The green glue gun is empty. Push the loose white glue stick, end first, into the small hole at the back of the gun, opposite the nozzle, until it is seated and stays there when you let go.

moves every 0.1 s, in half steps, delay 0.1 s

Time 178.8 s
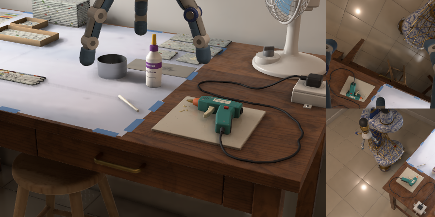C525 R497555417500600500409500543142t500418647i571541647m429541647e417481415

hold
R503502505502504500500t500506500i495497500m505497500
R505506515504512501500t500512500i490494500m510494500
R514514534506524501500t500511500i490494500m510494500
R522524554512538499500t500509499i491495499m509495499
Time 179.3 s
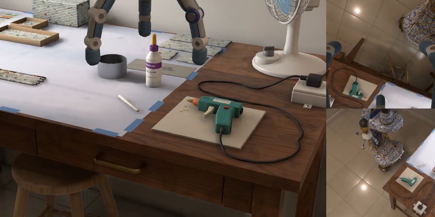C525 R498556419499600502412499548129t500427647i563536647m437536647e417482415

R531536577519554502500t500506500i491495500m509495500
R538544596524568505500t500505500i490495500m510495500
R542552607525576509500t500506500i490494500m510494500
R545556611527578510500t500507500i490494500m510494500
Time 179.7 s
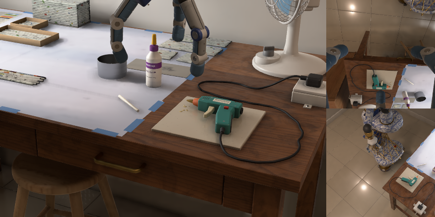C525 R505564437501599515440488579106t500436647i551530647m449530647e424486418

R545560611528578514500t500508500i490494500m510494500
R545562609528578516500t500508500i490494500m510494500
R543566609527574521500t500508500i490494500m510494500
R542568607528572523500t500508500i491495500m509495500
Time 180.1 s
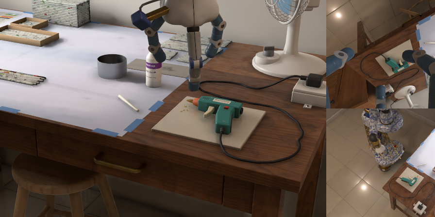C525 R515577461503594533495468594081t500446647i539523647m461523647e435494423

R544572605528570526500t500508500i495497500m505497500
R543574603529568528500t500511500i497498500m503498500
R541576600529564528500t500501500i498499500m502499500
R537574594527558529500t500506499i490494497m510494497
